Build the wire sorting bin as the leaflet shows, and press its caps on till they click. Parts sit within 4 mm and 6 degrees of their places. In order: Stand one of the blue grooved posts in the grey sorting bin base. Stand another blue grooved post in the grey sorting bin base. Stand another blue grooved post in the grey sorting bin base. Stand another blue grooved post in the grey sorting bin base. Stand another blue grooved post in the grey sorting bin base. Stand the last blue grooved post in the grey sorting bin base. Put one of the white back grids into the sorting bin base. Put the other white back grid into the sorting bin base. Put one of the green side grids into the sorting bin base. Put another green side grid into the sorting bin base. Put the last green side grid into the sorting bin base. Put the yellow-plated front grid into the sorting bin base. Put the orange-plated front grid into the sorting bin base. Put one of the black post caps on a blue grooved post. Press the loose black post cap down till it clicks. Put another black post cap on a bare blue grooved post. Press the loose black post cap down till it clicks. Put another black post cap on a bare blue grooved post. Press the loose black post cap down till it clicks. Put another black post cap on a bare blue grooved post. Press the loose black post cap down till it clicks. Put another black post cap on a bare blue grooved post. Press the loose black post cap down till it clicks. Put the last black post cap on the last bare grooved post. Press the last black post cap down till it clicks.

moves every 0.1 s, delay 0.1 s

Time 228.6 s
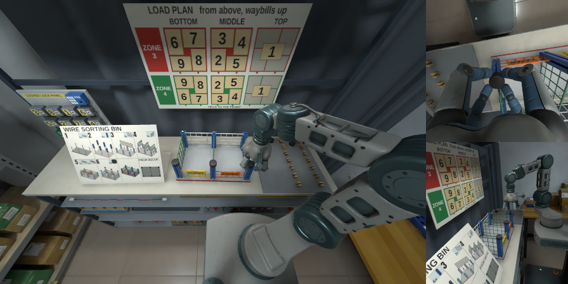C549 R540633332500600500444500583035t500473657i527500658m500527658r473500657e577546273

Rt500499500m500502500r499500500
R500498500
R501489501
R504480505500499500500
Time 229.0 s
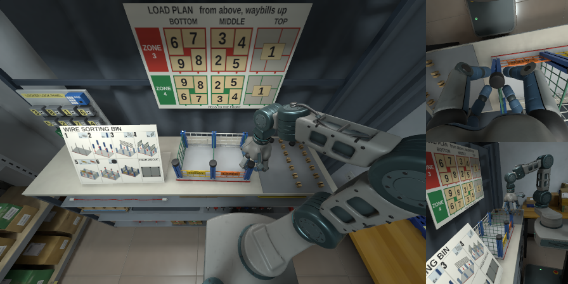C549 R540633332500600500443500582041t500470657i530500658m500531658r470500657e577546273

R512485520500498500500
R521495535500497500500
R526504545500496500500
R527508546501495500500
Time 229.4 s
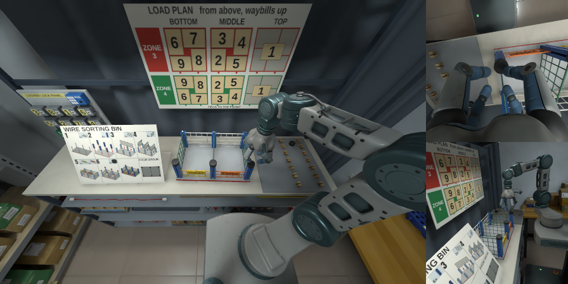C549 R547627342499600500441500581041t500470657i530500658m500531658r470500657e575547279

R527511546502495499500
R527513546502496499500e498512534
R527516546502496499500e500515537
R527519544502496500500e501514538
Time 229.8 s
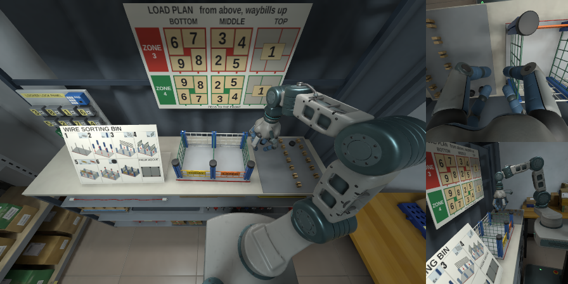C549 R557631359500600501436499577041t500470657i530500658m500531658r470500657e573549290

R525522545502496500500
R524524544502496499500
R524523541502496499500
R523523538502496499500
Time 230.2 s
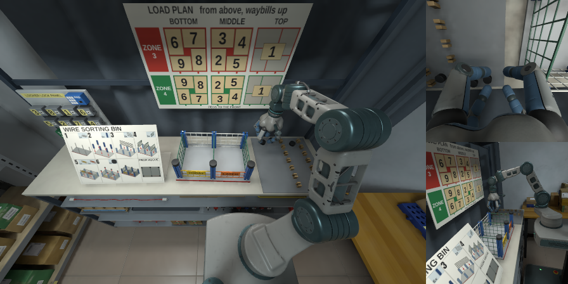C549 R568640377500600502432498573041t500470657i530500658m500531658r470500657e574556307

R518519531
R512513522501498500500
R506506512
hold
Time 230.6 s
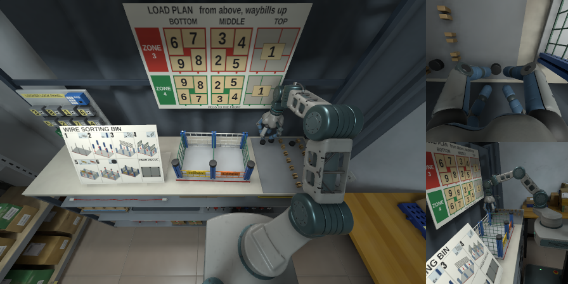C549 R576647390500600503428498570041t500470657i530500658m500531658r470500657e576562319

R500500500
hold
hold
hold
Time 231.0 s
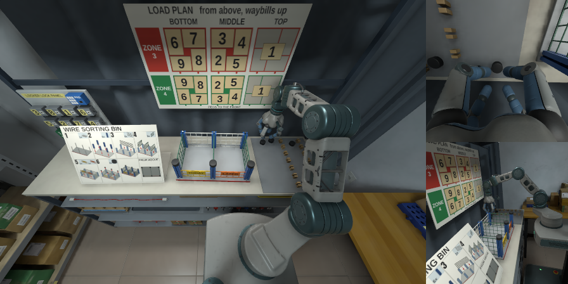C549 R577648392500600503428498570041t500470657i530500658m500531658r470500657e576563320

hold
R500511500500501500500
R500522500500502500500
R500531500
R499533500e501512507
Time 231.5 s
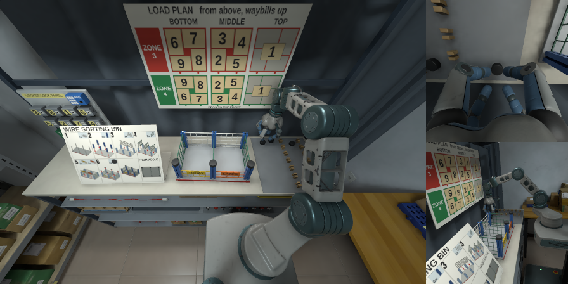C549 R577652392500600503429498570041t500470657i530500658m500531658r470500657e576564321

R499529499e501511506
R500520499t500504501i494500500m500494500r504500501e501508504
R500510500
R500504500501499500500t500505500i494500500m500494500r504500500
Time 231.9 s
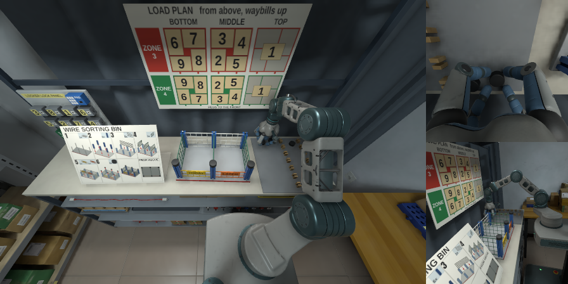C549 R577664391500600503429498571040t500471657i530500658m500530658r471500657e576569324

Rt500505500i495500500m500495500r506500500
R499501501500499500500t500505498i493500497m500493497r507500497
Rt500509496i487500494m500486493r513500494
Rt500512494i482500491m500481490r518500491
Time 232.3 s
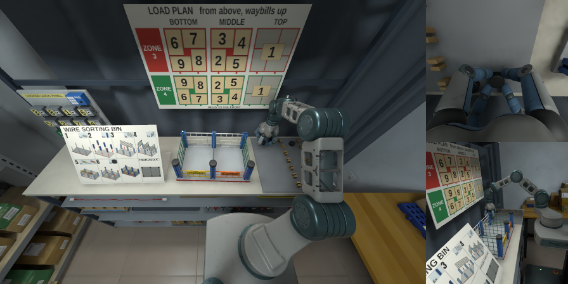C549 R577665392500600503429498570031t500475658i524500658m500525658r475500658e576569324

R500499500
R501488499
R501474500
R500459500
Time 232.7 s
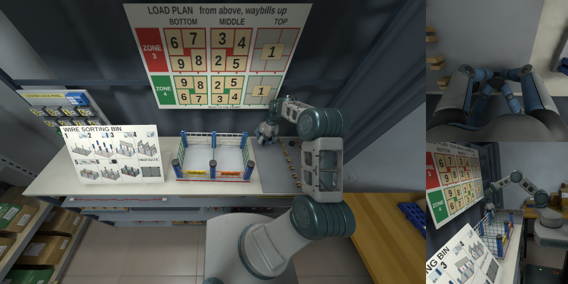C549 R576664391500600503428498570028t500477657i523500657m500523657r476500657e576568323

R499449500
R500444497
R500446491
R497462474
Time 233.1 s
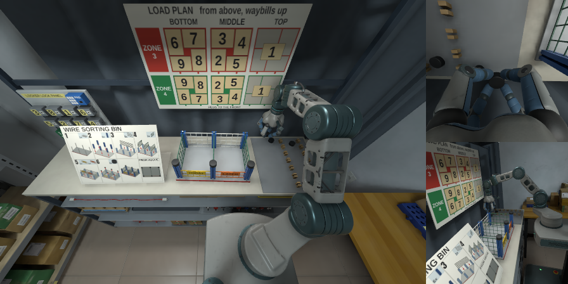C549 R577641391500600504429497570028t500477657i523500657m500523657r476500657e576560316

R492478459
R476487461
R458489475
R446490487e485496491
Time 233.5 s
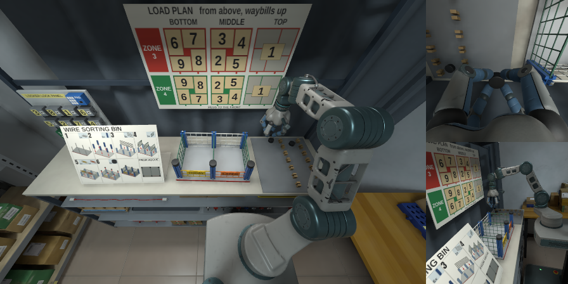C549 R572631378500600504429497570028t500477657i523500657m500523657r476500657e575554305

R443489491e483499498
R444488492
R444488494
R443489496
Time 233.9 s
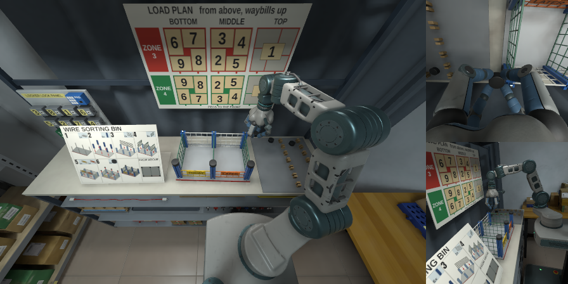C549 R549626373500600504429498570028t500477657i523500657m500523657r476500657e568552302

R444490497
R443491499
R443492501
R443494503
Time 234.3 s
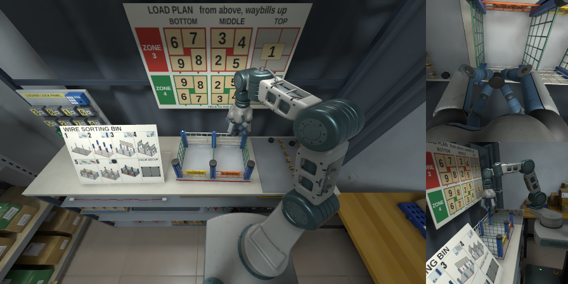C549 R525622372500600504429498570028t500477657i523500657m500523657r476500657e558552306

R443495506
R443496508e463513523
R444497510
R445498511
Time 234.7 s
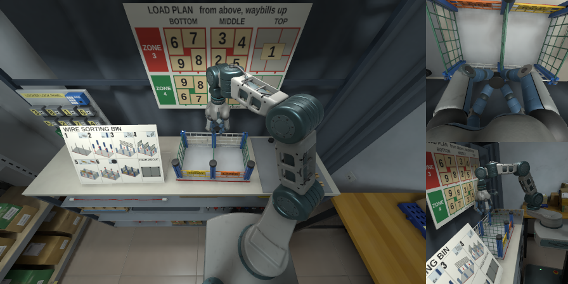C549 R498620375500600503429498570028t500477657i523500657m500523657r476500657e540557318

R444499513
R443500514
R445501514i484501492r518501491
R448506513
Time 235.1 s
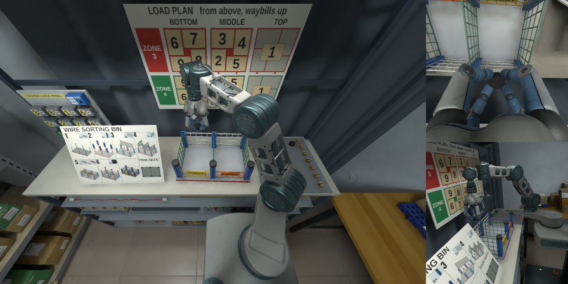C549 R474619381500600503429498570028t500477657i523500657m500523657r476500657e518561326

R454513511
R470519508
R487521504
R498514502
